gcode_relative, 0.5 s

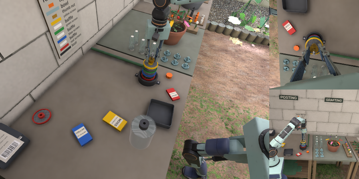R 530 -326 160, -1 0 -100, 94 35 -1, 32. Base. Camera 468 301 666, 13 -62 -78, -95 -30 8

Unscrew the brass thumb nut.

G91 G1 X0.6 Y0.2 Z1.3 A0.1 B0.0 C-36.1 S43.4
